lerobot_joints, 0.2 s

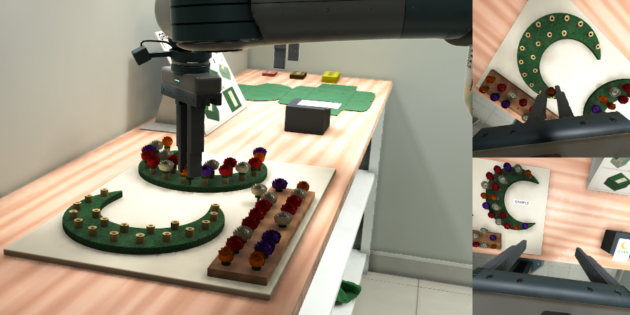R joints 110 56 -104 119 -79 87 -119, 516 -301 1103, 0 0 -100, 0 -100 0, 128. L joints 87 39 -95 109 -93 85 -61, 568 176 972, -2 0 -100, 75 -66 -1, 22. Torso joints 772. Base. Camera 179 1230 1317, 27 -92 -28, -96 -29 4
{"right_j1.pos": 110.4, "right_j2.pos": 56.4, "right_j3.pos": -103.9, "right_j4.pos": 119.0, "right_j5.pos": -78.8, "right_j6.pos": 87.5, "right_j7.pos": -118.9, "right_grip.pos": 100, "left_j1.pos": 87.2, "left_j2.pos": 38.6, "left_j3.pos": -94.9, "left_j4.pos": 108.6, "left_j5.pos": -93.5, "left_j6.pos": 84.6, "left_j7.pos": -61.1, "left_grip.pos": 17, "t1.pos": 772.2, "forward.pos": 0.0, "left.pos": 0.0, "turn_left.pos": 0.0}

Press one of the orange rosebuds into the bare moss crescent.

{"right_j1.pos": 110.4, "right_j2.pos": 56.4, "right_j3.pos": -103.9, "right_j4.pos": 119.0, "right_j5.pos": -78.8, "right_j6.pos": 87.5, "right_j7.pos": -119.0, "right_grip.pos": 100, "left_j1.pos": 87.1, "left_j2.pos": 33.1, "left_j3.pos": -94.1, "left_j4.pos": 95.3, "left_j5.pos": -92.9, "left_j6.pos": 84.6, "left_j7.pos": -69.0, "left_grip.pos": 0, "t1.pos": 772.3, "forward.pos": -0.1, "left.pos": 0.0, "turn_left.pos": 0.0}
